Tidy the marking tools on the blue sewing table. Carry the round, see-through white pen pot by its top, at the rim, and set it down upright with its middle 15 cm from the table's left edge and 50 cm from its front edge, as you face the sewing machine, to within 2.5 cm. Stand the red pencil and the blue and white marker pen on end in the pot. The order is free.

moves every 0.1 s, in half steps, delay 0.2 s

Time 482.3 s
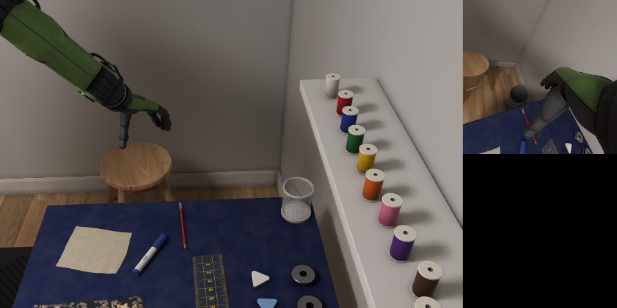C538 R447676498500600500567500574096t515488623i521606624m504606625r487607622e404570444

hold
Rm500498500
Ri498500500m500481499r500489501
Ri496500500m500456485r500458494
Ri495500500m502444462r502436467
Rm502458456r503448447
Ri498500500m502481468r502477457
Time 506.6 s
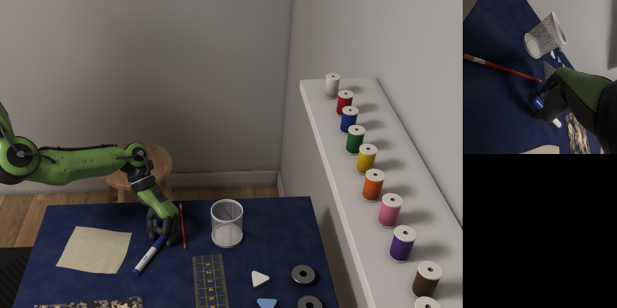C538 R456740472484592465590499456020t515522624i515572626m506543574r490541566e383667461

hold
Rt501504500i500495500
Ri500494500
Rt500504500i500494500
Rt500504500i500494499
Ri500494500
Rt500503500i500495500
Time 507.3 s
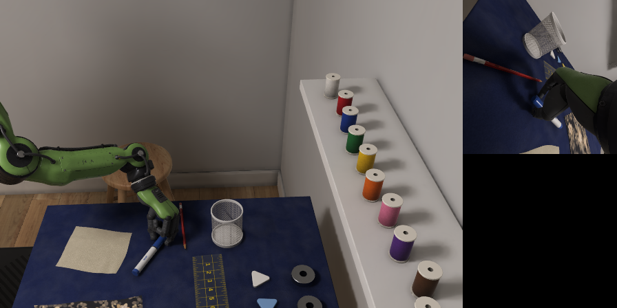C538 R456740472484592465590499456013t515527624i515565626m506543574r490541566e383667461

Rt500504500i500495500
Rt500501500i500498500
Rt500505499i501493498m500500499
Rt501512496i502487495m500500497r500500497
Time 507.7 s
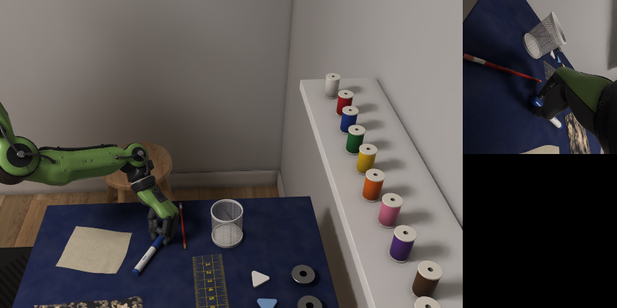C538 R456740472484592465590499456009t515529625i515561626m506543574r490541566e383667461

R500498500t501517494i503483493
R500490500499498498500t501516495m500500497r500500497
R501476502496496497500t501516495i502486495m500500497r500500497
R504456503495494494500m500500497
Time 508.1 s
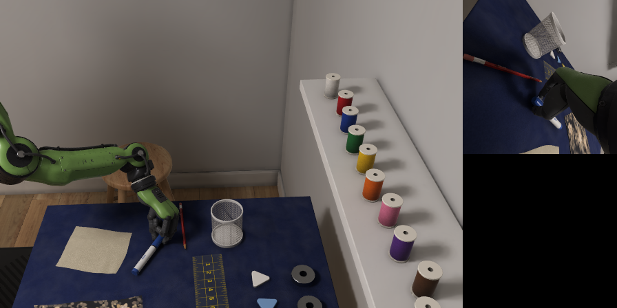C538 R456739472485592464590498456005t515531624i516558625m506543571r490541563e383667461

R508440503497492488500m500500497r500500497
R521428501501488478500
R529420502504486471500m500500497r500501497
R534414502505482469500
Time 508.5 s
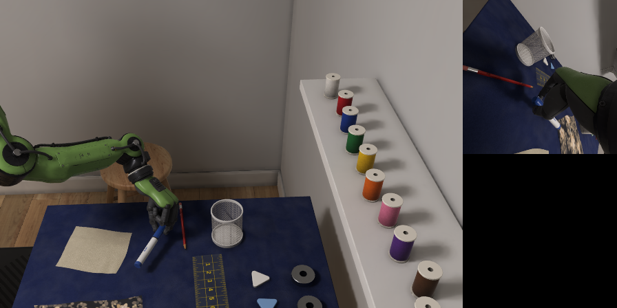C538 R457730472492592462592491461005t515531624i516558625m507544568r490541560e384664456

R537412503506478471500
R542410505503474472500t502516495m500500497r500501498
R545410506500474476500
R551410505496476478500
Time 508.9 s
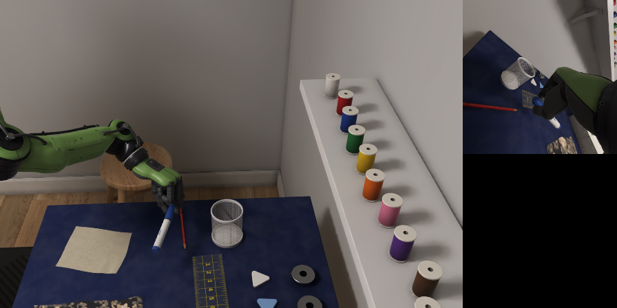C538 R467710473521592466592470476005t515531624i516558625m507544565r490542557e390642442

R556412507496480478500m500501499r500501500
R559424508504490476500
R561436507515500475500
R557454504523506478500
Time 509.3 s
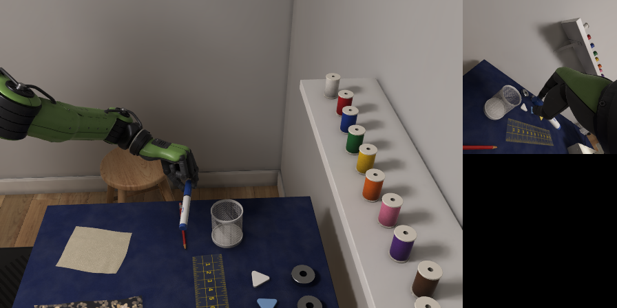C538 R479692474541586470588454488006t515531624i516558625m507544563r490543556e404616443

R549468501530508484500
R541480498534508488500
R537488498536506492500
R539500504531496501500
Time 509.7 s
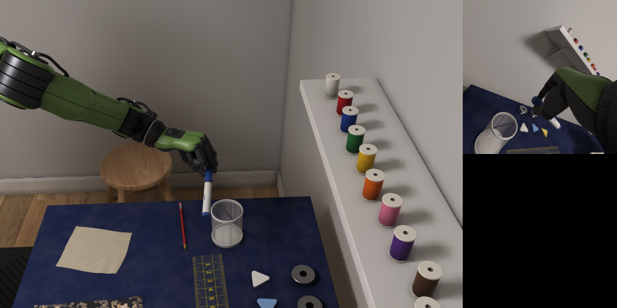C538 R490685475550585485581447474006t515531624i516558625m507545563r490543556e408609447

R540514506525484511500e509490509
R537520505521478517500e509488509
R530518504520474519500
R521514503520474519500
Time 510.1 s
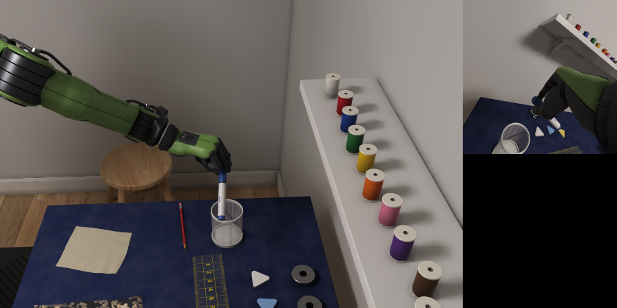C538 R498687477546589506586457471006t515531624i516558625m507545563r490543556e409607448

R514508502518474520500
R508502498518474520500
R503498496520474519500
R496492495520474519500
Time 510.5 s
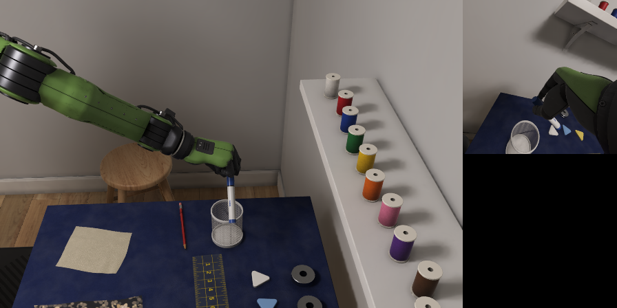C538 R501689477530592526595474484006t515531624i516558625m507545563r490543556e409607449

R488488492519474522500
R482482491519474522500
R478478490520478519500
R488480492518492516500
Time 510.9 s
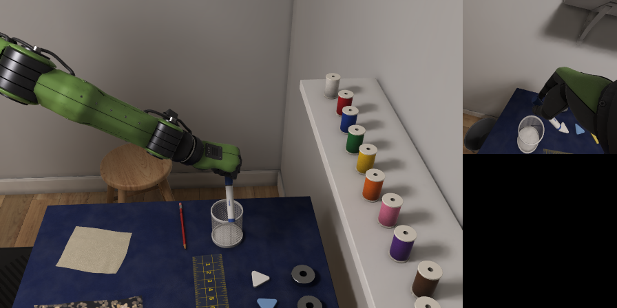C538 R499687476510590542599490499006t515531624i516558625m507545563r490543556e409608448

R497484495518506509500
R508492498520520504500
R513498499522526501500
R513500499526526499500
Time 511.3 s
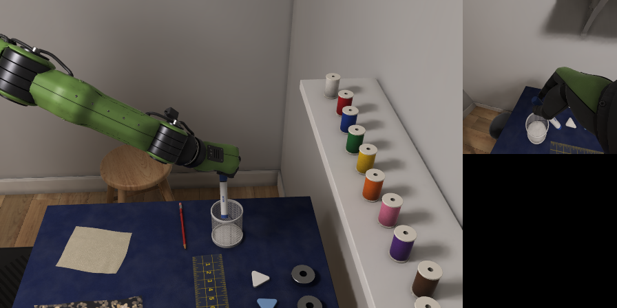C538 R498683475504584554600497496006t515531624i516558625m507545563r490543556e408609447

R510500498528524498500
R508502498530522499500
R508502498532522498500
R508504498532520498500
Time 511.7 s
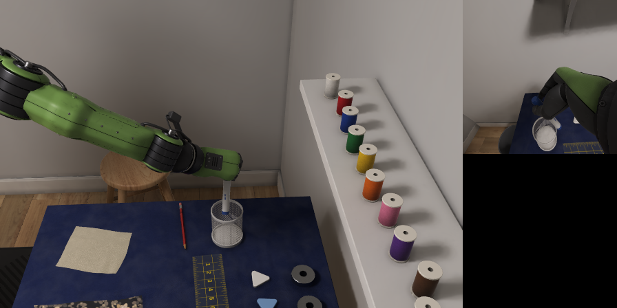C538 R500683476516572568598499478006t515531624i516558625m507545563r490543556e404616444

R508504498533518500500
R506502499531516501500
R507502501529512500500
R505502502522510499500
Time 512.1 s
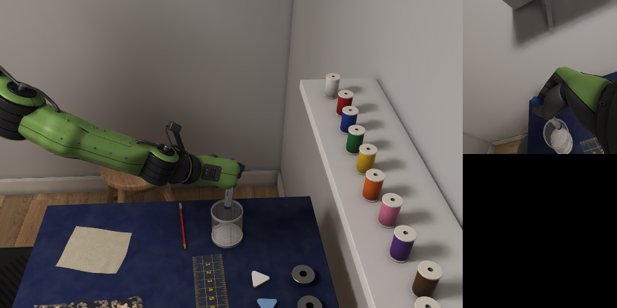C538 R502683476526554580594506466006t515531624i516558625m507545563r490543556e401626443

R504502500515508500500
R502500499509504500500
hold
hold
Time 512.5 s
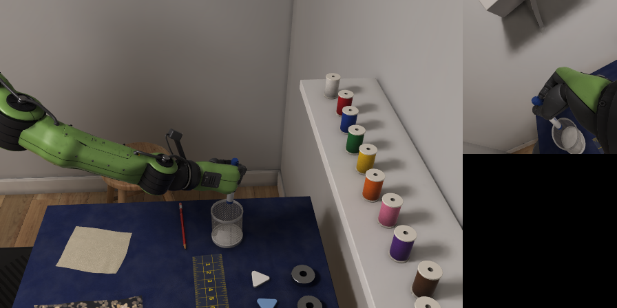C538 R504683476530544585592510462006t515531624i516558625m507545563r490543556e400631444

hold
R501514502498506501500
R501530502496514502500
R500546504495522503500
R500554504495528503500
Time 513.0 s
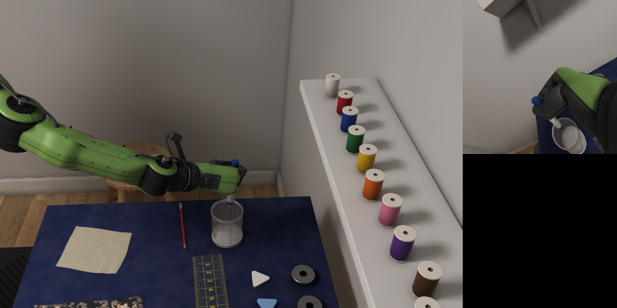C538 R504686476534545583590510458006t515531624i516558625m507545563r490543556e399633445

R500562504495532503500
R500564504497534504500
R500562504497530504500
R502558504497524504500
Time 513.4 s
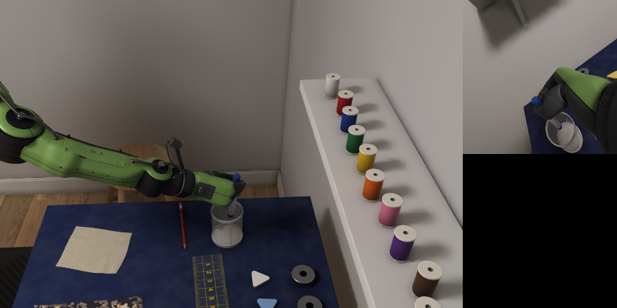C538 R505698476549548572579511439006t515531624i516558625m507545563r490543556e396642447

R501550502495518504500
R501542502495514504500
R501532502497510504500
R501522502499508503500
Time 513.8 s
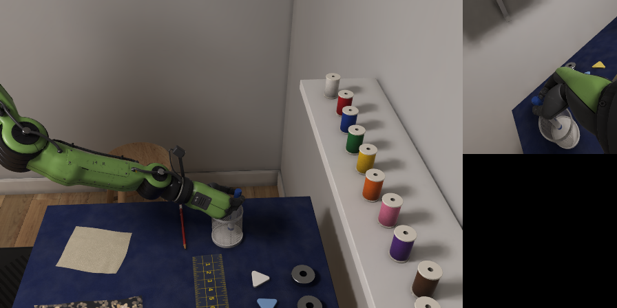C538 R505709476558552563569511428006t515531624i516558625m507545563r490543556e395652454

R501510502498504501500
hold
hold
hold
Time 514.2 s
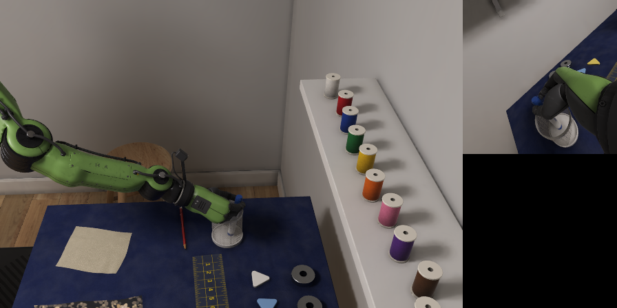C538 R505713477559553561566511426006t515531624i516558625m507545563r490543556e395654457

hold
Rt502516495i502486495
Rt502510498i501495499
Rt501494502i499514503m500500502r500499501
Rt500474503i498527503m500499504r500498504
Rt498463501i498538500m500498508r500499505
Rt499464497i500526498m499499508r500499505
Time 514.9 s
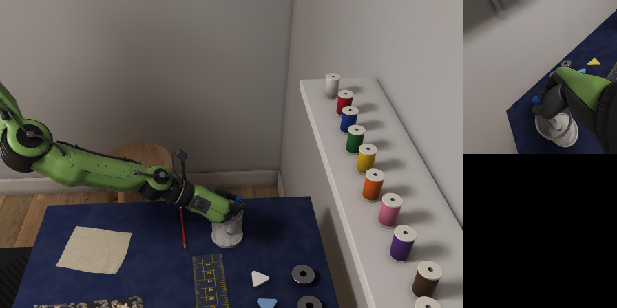C538 R505713477559553561566511426010t516530625i515565627m507545564r490543557e395654457

Rt500478496i502521495m499500506r500499506
Ri501511497m500501504
hold
hold
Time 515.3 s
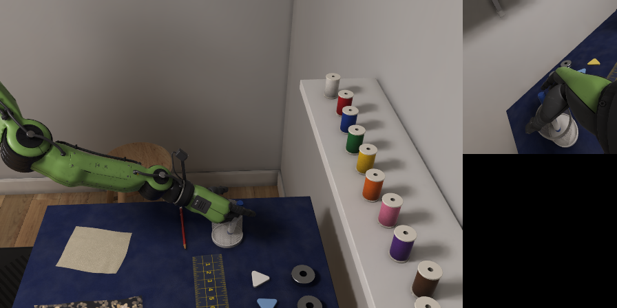C538 R505713477559553561566511426067t515490624i515601625m506543573r490541564e395654457

Rr500500501
hold
hold
hold
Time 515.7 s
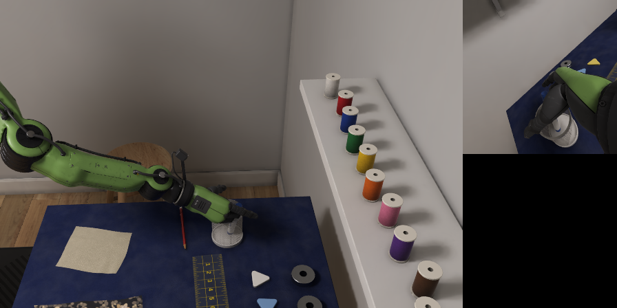C538 R505713477559553561566511426072t515488623i515605624m507544574r490541566e395654457

hold
R496496495496496500500t499510502i500488502
R491490491491490500500t500516501i500482498
R487484486486484498500t500515499i500484496
R485480483481480498500t500510494i500488487
R483480482478476499500t500509488i501489485
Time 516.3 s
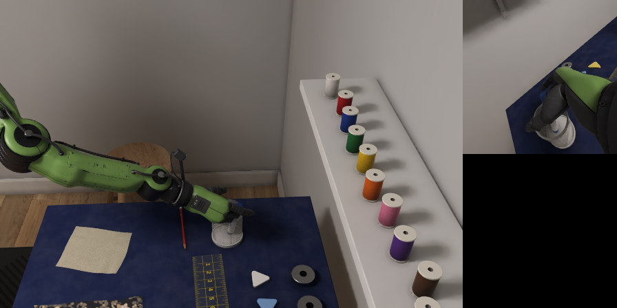C538 R504711475556556561571507430049t515502624i515588623m507544574r490541566e394651453

R479480483476474500500t500511484i501489488
R479484488476472500500t501512487i502490494
R481486491476472500500t501513493i501491499
R480490494476472500500t501510498i500495500
